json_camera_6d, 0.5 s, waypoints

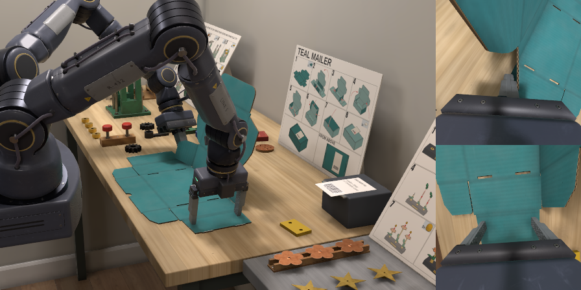R -5 155 1461, -10 84 53, 92 -13 38, 100. L -90 25 1815, 31 94 -14, -68 11 -72, 0. Base. Camera 640, 0 -95 -33
{"right": {"position": [-0.005, 0.155, 1.461], "rotation": [-0.389, -0.527, 0.756, 0.916, -0.130, 0.381], "gripper": 0.100}, "left": {"position": [-0.090, 0.025, 1.815], "rotation": [0.666, -0.317, -0.675, -0.680, 0.115, -0.724], "gripper": 0.000}, "base": [0.000, 0.000, 0.000]}

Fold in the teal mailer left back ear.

{"right": {"position": [-0.005, 0.169, 1.466], "rotation": [-0.361, -0.535, 0.764, 0.927, -0.119, 0.354], "gripper": 0.100}, "left": {"position": [-0.109, 0.023, 1.767], "rotation": [0.889, -0.185, -0.419, -0.356, 0.297, -0.886], "gripper": 0.000}, "base": [0.000, 0.000, 0.000]}
